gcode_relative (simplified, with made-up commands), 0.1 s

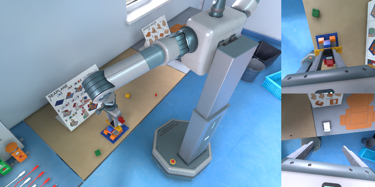R 414 -438 550, 0 0 -100, 0 -100 0, 128. L 207 570 103, 0 0 -100, 97 24 0, 41. Base. Camera -468 846 1168, 54 -40 -74, -59 -80 0

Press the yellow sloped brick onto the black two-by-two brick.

T2 G91 G1 X0.0 Y-0.2 Z5.6
